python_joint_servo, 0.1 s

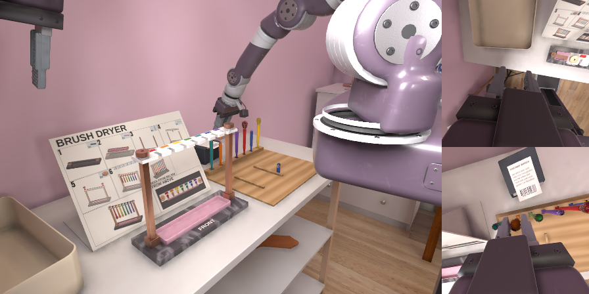R joints 9 45 49 46 -2 15 3, 620 -282 179, 42 -8 -91, -17 -98 1, 26. L joints 29 19 7 95 1 43 -40, 468 410 447, 24 12 -96, -16 -97 -16, 42. Torso joints 873. Base. Camera 18 573 486, 54 -77 -35, -82 -57 -1
right.servo_j([0.162, 0.778, 0.851, 0.804, -0.040, 0.269, 0.047])
right.gripper.move(0.026)
left.servo_j([0.504, 0.330, 0.126, 1.658, 0.016, 0.757, -0.691])
left.gripper.move(0.042)
torso.move(0.873)
base.move(0.000, 0.000, 0.000)

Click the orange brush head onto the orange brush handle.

right.servo_j([0.164, 0.779, 0.849, 0.804, -0.024, 0.271, 0.029])
right.gripper.move(0.001)
